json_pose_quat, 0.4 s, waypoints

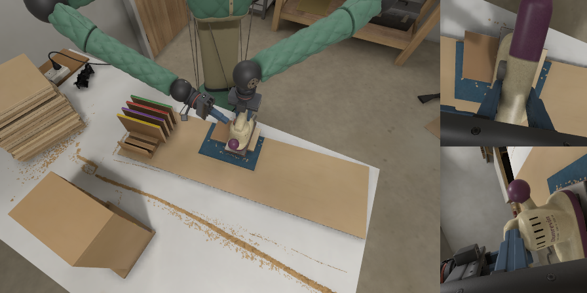R 798 -37 974, 60 77 -23, -14 -18 -97, 0. L 776 36 961, 1 1 -100, 43 90 1, 34. Base. Camera 1306 -76 1669, -49 1 -87, 8 100 -3
{"right": {"position": [0.798, -0.037, 0.974], "rotation": [0.588, -0.741, 0.255, -0.201], "gripper": 0.000}, "left": {"position": [0.776, 0.036, 0.961], "rotation": [0.003, 0.219, 0.976, 0.005], "gripper": 0.034}, "base": [0.000, 0.000, 0.000]}

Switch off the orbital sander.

{"right": {"position": [0.793, -0.047, 0.974]}, "left": {"position": [0.770, 0.026, 0.955], "rotation": [-0.001, 0.219, 0.976, 0.001], "gripper": 0.024}, "base": [0.000, 0.000, 0.001]}
